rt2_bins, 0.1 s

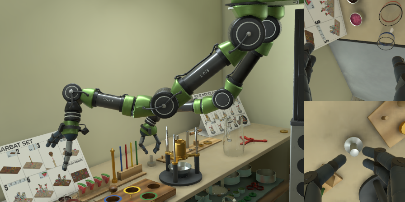R 668 -148 84, -4 -3 -100, -80 -59 5, 27, tips 0 -22 146, 12 21 146, -12 21 146. L 728 506 275, 47 14 -87, -80 49 -35, 126, tips 0 75 145, 12 -74 147, -12 -74 147. Base. Camera -213 1584 744, 44 -88 -20, -90 -43 -5

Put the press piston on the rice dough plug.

0 128 128 122 128 128 128 202 128 128 128 128 128 128 128 128 128 128 128 128 128 128 128 0 128 128 128 128 128 128 128 128 128 128 128 128
